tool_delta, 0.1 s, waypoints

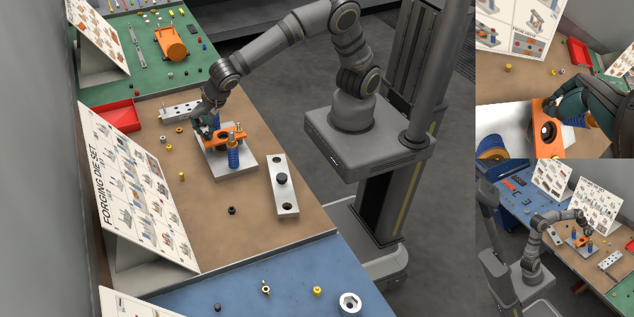R -128 734 884, 17 98 -7, -88 18 43, 5, tips 14 27 104, 13 52 105, 5 37 56. Base. Camera 825, -4 69 73, 100 5 0

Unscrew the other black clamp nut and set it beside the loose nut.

R499501499500487426495t500512496i501488496m500500499 B500499500
